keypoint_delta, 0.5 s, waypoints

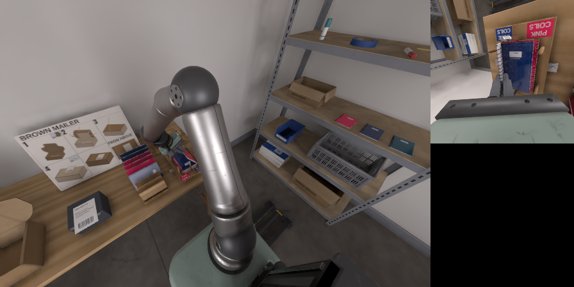R -173 583 502, 40 86 31, -68 50 -53, 4. Base. Camera 1490, 0 72 69, 100 0 0

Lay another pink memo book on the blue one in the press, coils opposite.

R501502500549465540447538462 B500500500
